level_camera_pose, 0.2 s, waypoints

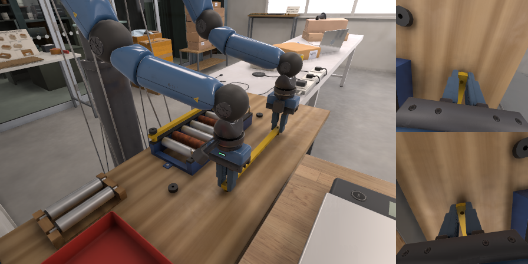R 58 407 414, 0 100 0, -78 -1 62, 18. L 275 408 685, 0 100 0, 78 0 -62, 18. Base. Camera 435, -2 52 85, 100 4 0
R515602354500600500422499562018 L569602421500600500578500438018 B500500500

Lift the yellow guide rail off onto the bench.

R514602354500600500422500562034 L568602421500600500578500438034
